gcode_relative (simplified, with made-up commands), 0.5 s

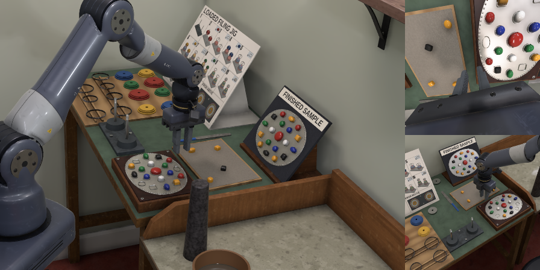R 560 -185 67, -1 1 -100, -85 53 1, 23. Camera -943 -818 972, 83 32 -47, 39 -92 7

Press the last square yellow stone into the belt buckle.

G91 G1 X102.2 Y-43.5 Z-17.8 A-0.3 B0.3 C7.7 S23.2
